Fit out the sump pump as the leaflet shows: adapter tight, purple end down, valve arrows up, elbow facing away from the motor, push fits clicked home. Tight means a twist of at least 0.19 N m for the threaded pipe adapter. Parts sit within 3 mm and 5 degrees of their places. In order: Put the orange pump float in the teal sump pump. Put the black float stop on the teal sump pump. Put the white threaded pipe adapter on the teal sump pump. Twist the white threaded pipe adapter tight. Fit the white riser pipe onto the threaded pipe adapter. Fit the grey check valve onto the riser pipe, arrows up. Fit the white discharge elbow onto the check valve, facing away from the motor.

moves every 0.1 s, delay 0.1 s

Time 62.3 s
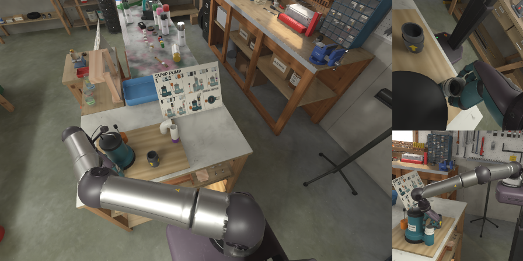C553 R399698348489597519573521435031t515516625i516578625m506545562r490542556l478542551e439613295

R496500500501575502500
R496500501501575502500
R497500501501574502500
R498500502501572501500
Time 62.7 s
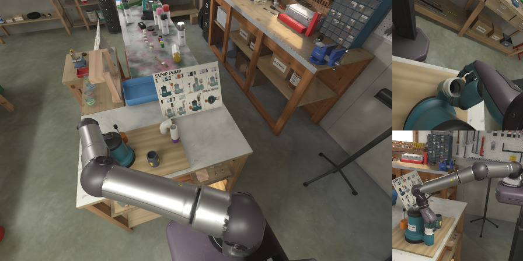C553 R398698348509597520488521403031t516516625i516578625m506545562r490542556l478542551e440608299

R498500502501565501500
R499500502501553500500
R500500502502537500500t501513498i501489498
R500500501502520500500t499500500i500501500
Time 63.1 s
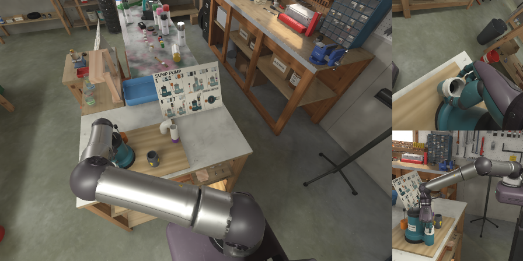C553 R398698348520598508424521439031t516515625i516577625m506545562r490542556l478542551e440601294

R501500501t500498500i500502500
R501500501501502500500t500497500i500504500
Rt500497500i500504500
R502499500
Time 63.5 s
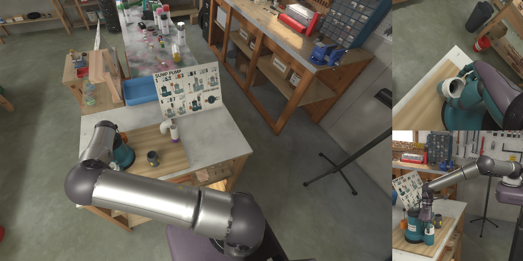C553 R398698348521598506414521453035t516512625i516579625m506545562r490542556l478542551e440599292

R502499499i500502501
Ri499502501
R501499499500493500500i499501500
R501499498500479500500
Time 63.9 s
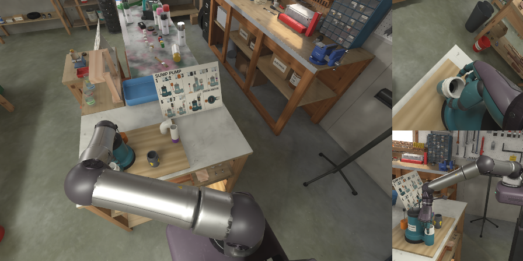C553 R398698348521598506414521453040t516510625i516583626m506545562r490542556l478542551e440599291

R502499498500462500500i500499500m500500501
R503499497501445500500t499500500m500499505r500498503l500499501
R504499497501434500500t499501500m500499506r500498506l501498505
R504499498500428500500m500500506r500500505l500498504
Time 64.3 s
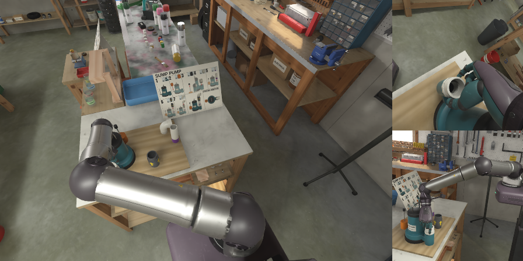C553 R398698348518597513436522427039t516510625i515583625m506545564r490542557l478542551e441602295

R504499498500426499500m500499505r500500504
R505499500500426499500l500500502
R505499500500426499500r500500502
R505500500500426499500i500499500
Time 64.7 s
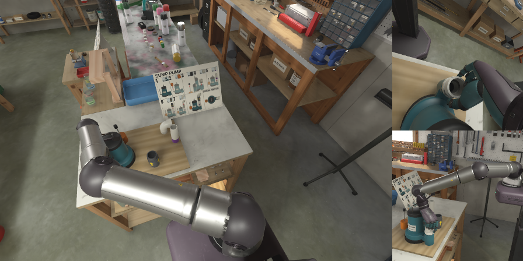C553 R398698348502597523512523403038t515510625i515583626m506543571r490540563l478540555e441609298

R504500500500426500500r500500501l501500501
R503500501500426500500
R503499501500426499500
R502499502501426499500l500500501
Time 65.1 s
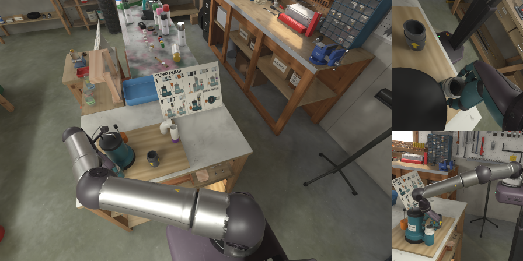C553 R398699348484597517581523446038t515510625i515584625m506543572r490541564l479540557e439612291

R502498502501426499500
R501499502501428500500i500498500e500482454
R501498502501435500500
R501499501501447500500
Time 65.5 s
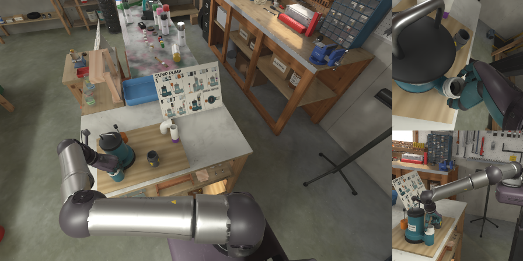C553 R398699349477597500594522525038t515510625i515583625m506543572r490540564l479540558e438609276

R501499500501463499500t500510500i501500500m500500503r500500502l500499502
R501499500501480500500t500504500i501495500m500500502r500500501l500499501
Rt500505499i500493499m500500499r500500499l500500499
Rt500506499i500490499r500500497
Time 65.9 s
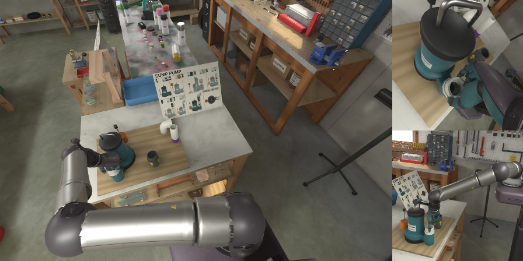C553 R398698349481597489571522567033t515515625i515582625m506543574r490540566l478539559e438604269

Rt500509499i501490499m500500497l501501498
R502499499500500500500t500511499i501489499m500500497r500500497l501501498
Rt500512499i501488499m500500497l500500498
Rt500514498i501486499m500500497r500501498l500500498
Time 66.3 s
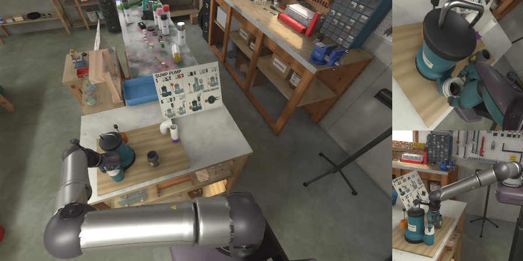C553 R398698349481598489570521568031t516515625i515578625m506543570r490540562l479540557e438604268

Rt500516497i501485498m500501498r500501498l500500498
Rt500517497m500501498l500501498
R501500499500502501500t500518497i502484497r499501498
R501500498499514501500t500519497i502483497m500500498
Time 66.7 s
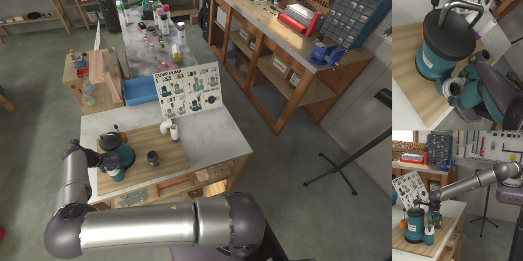C553 R399698349481598490570521569031t516515625i515577625m506544567r490541560l478540554e438604268

R502500498499529501500t500520496i502482496r500501498l500500499
R501500497499547501500t501521496i502480496
R501500496499561501500t502522496i502479496m500500499l500501499
R501500496499570501500t503523495i502478495m500501499r500500499
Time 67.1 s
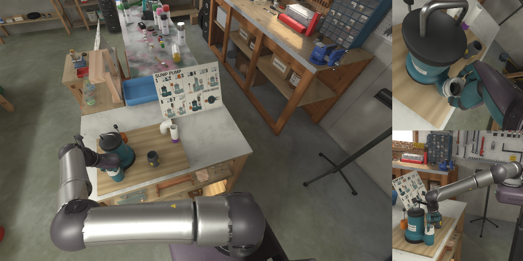C553 R398698349478598497589521540030t515516624i516577625m506544565r490542558l478541553e438607272

R500500496499574501500
R499500496499575502500
R499500497499575502500t502523495i501477495m500500499r500501499l501500499
R498500497499575502500
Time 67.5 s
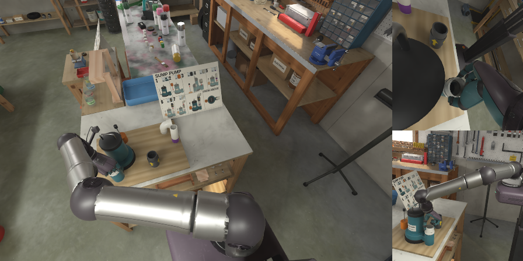C553 R399698348483597515589521461031t515516624i516577625m506545564r490542557l478542552e438613287

R498500498500575502500
R497500499500575502500
R496500500500575502500
R496500501500575502500
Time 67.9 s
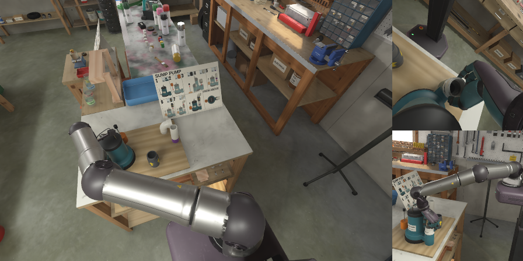C553 R398699348500597522529521407031t516516624i514577625m506545563r490543556l479542551e440612298

R497500501501574502500
R497500502501573501500
R498500502502570501500
R499500503501559501500
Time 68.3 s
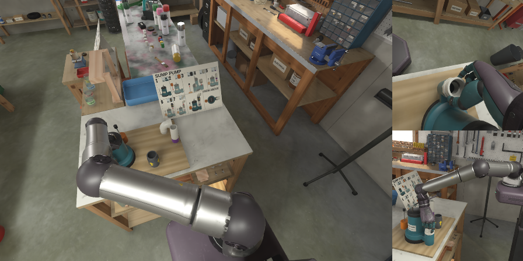C553 R398699348516598515449521416031t517516624i514577625m506545563r490543556l479542551e440605298

R500500502502546501500t499518497i503483497
R501500502502528500500t500506500i501494500
Rt500499500i499501500
Rt501497500i499504500
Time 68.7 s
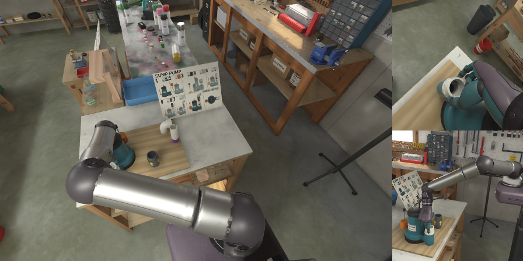C553 R397699348521598506415521451032t517514625i515577625m506545563r490543556l479542551e440599293

R502500501501501500500t500496500i499505500
hold
Ri500503500
Ri500502500
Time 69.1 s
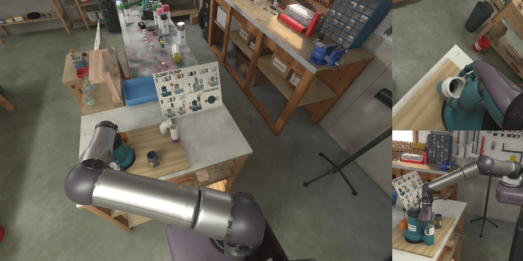C553 R398699348521598506414521454039t517510625i514582625m506545563r490543556l479542551e440599292

R501499499500498500500
R501499499500486500500
R502499498500471500500i500499500m500499502r500499502l500499501
R502499498500452500500t499500499m500499506r500498503
R503499497500439500500t499501500m500499507r500497504l500498505
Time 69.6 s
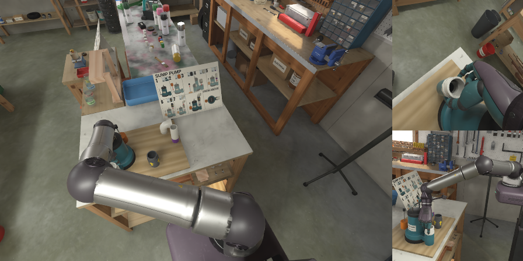C553 R398699348519598510425521438039t517510625i514583625m506544565r490542557l478541552e440600293

R504499498500430500500t499501500m500500506r500497504
R505499498500427499500t499501500i501500500m500500504r500498503
R505499499501426499500r500500502l500500502
R505499499501426499500
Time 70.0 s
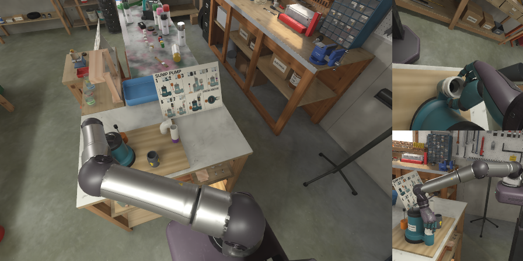C553 R398699348507597522491522403038t516511624i514583625m506544572r490539562l478539556e441607299

R504499499500426500500r500501501l501500502
R504499500500426499500r500501501
R504500501500426499500i500499501r500501501
R503499501500426499500r500500501
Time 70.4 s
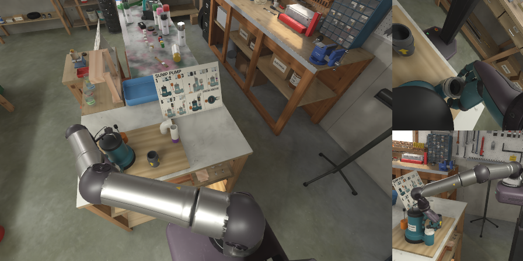C553 R398699348488597520568523430038t515511624i515583625m506544573r491540564l479539558e440612296

R503499502500426499500
R502499502501426500500
R502499502501427500500
R501498502501431500500i501498500
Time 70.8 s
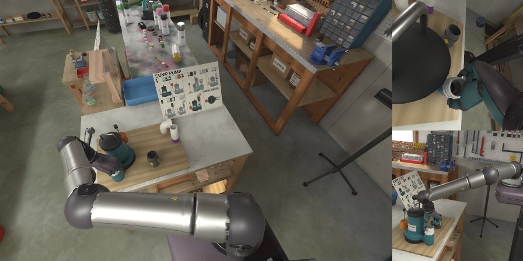C553 R399699348478597506597522494038t515511624i515584626m506544573r491540564l479539559e438611282

R501498501501441499500
R501498501501454499500t500505500i501501500m500500502r499500502l500500501
R501499500501472500500i500502500
hold
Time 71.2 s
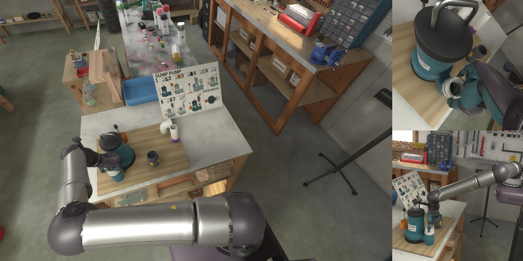C553 R398699349480598490574522563036t515513624i516583626m506544574r490540565l479539559e438606270

Rt500501500i500499500
Rt499508499i500491499m500500498r500500499l500500499
Rt500516498i501482498m500500497r500500497l500500497
Rt501523496i502478497m500500497
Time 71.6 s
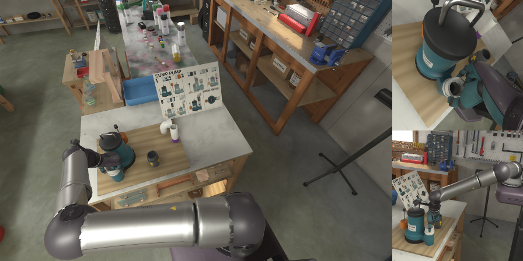C553 R398699349481597489570522568034t516515624i515582626m506544574r490540566l479539559e438605268

Rm500500497r500500497l501500497
Rt501526495i502479496m500500497r500500497
Rm500500497l501501498
Rt501526494m500500497r500500497l500501498
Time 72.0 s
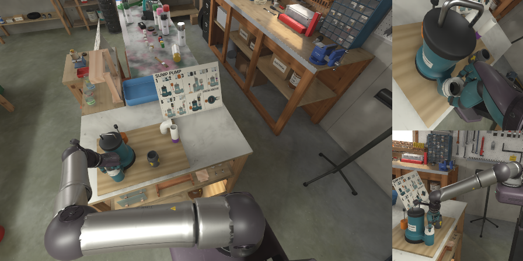C553 R398699349481598490570521568030t516516625i516578625m506544570r490540562l479540556e438605268

Rm500500497l500500498
Rt501525494m500500497r500501497l500500498
hold
Ri502478496m500500497r500501498l500501498
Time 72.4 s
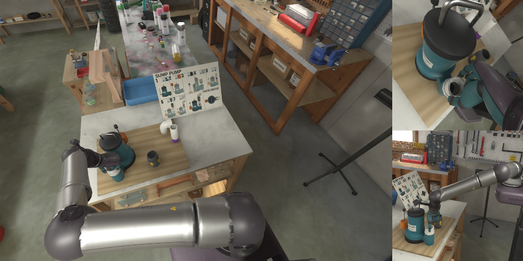C553 R398699349481598490570521568030t516516625i515578625m506544565r490540558l478540553e438605268

R502500499499507501500
R502500499499520501500
R502500498499538501500m500501499r500502499l500501499
R502501497499555501500
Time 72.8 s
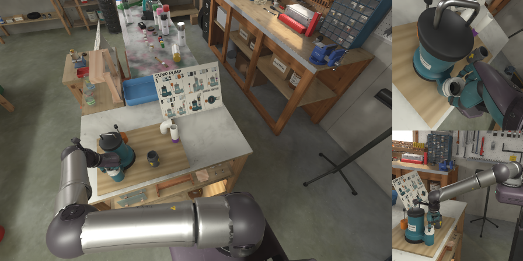C553 R398699349480598492578521559030t515516624i516578625m506544563r490541557l478541551e438606269

R502501497499567501500
R501501496499573501500
R500501496499574501500
R500501496499575501500
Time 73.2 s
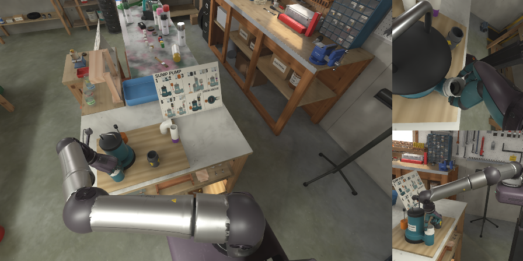C553 R398699349479597509597521491030t514517624i516578625m506545562r490542556l478542551e437612280

R499501497499575502500t504525495
R498501497499575502500
R498501498500575502500
R497501499500575502500
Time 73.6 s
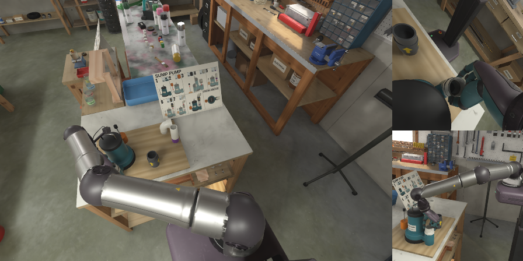C553 R398699348493597521557521421030t515516625i516578625m506545562r490542556l478542551e439614295

R497501500500575502500
R497501500501575502500
R498501501501574501500
R498501501501573501500
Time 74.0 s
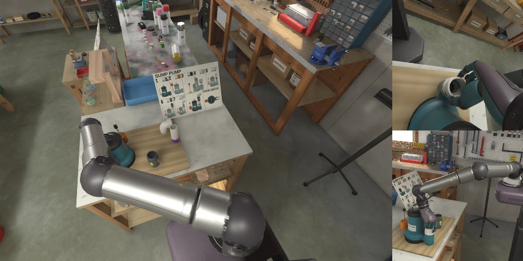C553 R398699348511598519478521405030t517517625i516578625m506545562r490542556l478542551e440609299

R499500502501566501500
R500500502501554501500
R500500501501538500500t500513498i500489499
R500500501501521500500t499500500i500499500
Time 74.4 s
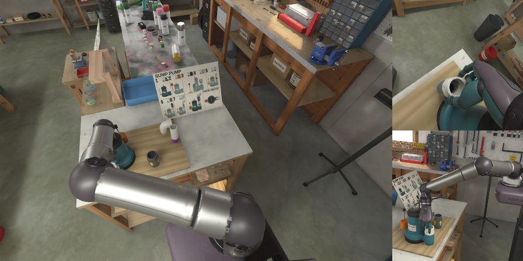C553 R398699348520598507421521443030t517516625i516578625m506545562r490542556l478542551e440601294

Rt500498500i500502500
R501500500t500496500i500504500
Rt500495500i500506500m500499503r500499502l500499501
Rt499496499i500506500m500499507r500497503l501497503
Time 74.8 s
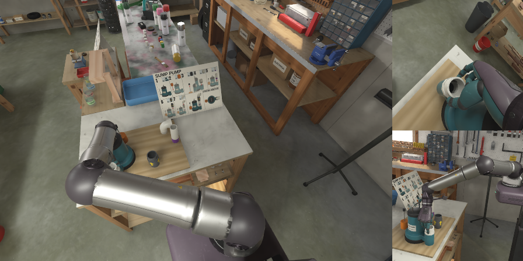C553 R398699348521598505414521453036t517512625i516580625m506545563r490542556l478542551e440600292

Rt499499500m500499508r500498506l500499504
Ri500499500m500500506r500499504l501499503
R501499499501493500500t499501500i499498500m500500505r500500503l501499505
R501499499501480500500r500500502
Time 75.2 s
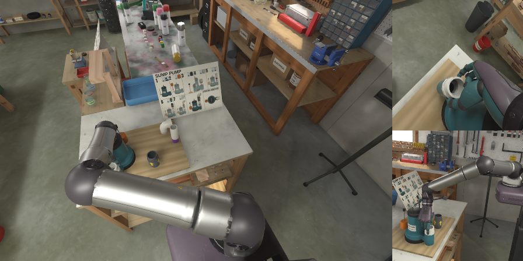C553 R398699348521598506414521453039t516510625i516584625m506543571r490540562l478540555e440600291

R502499498500462500500r500500502l500500504
R503500498500445500500r500500502l500500502
R503500497500433500500r500500502
R504499498500428500500r500500502
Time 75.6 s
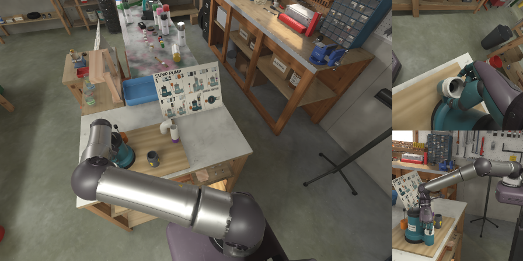C553 R398699348516597515443522421038t515511624i515583625m506543574r490540564l479539559e440603295

R504499498500426499500
R505499499500426499500
R505499499500426499500
R505499500500426500500i501499500
